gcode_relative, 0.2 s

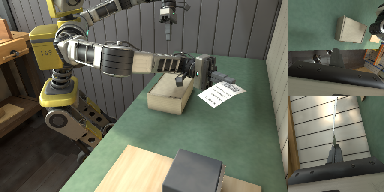R 539 -518 180, 46 -89 0, 0 0 -100, 0. L 479 -79 202, -12 -44 -89, -56 -71 42, 0. Base. Camera 179 -1032 492, 15 84 -52, 98 -20 -4

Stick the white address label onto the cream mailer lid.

T1 G91 G1 X18.3 Y18.8 Z0.0 A0.0 B0.0 C1.7 S0.0
T2 G91 G1 X3.9 Y16.2 Z-0.2 A0.0 B0.0 C2.1 S0.0
M100 (base) -2.0 0.0 -2.0
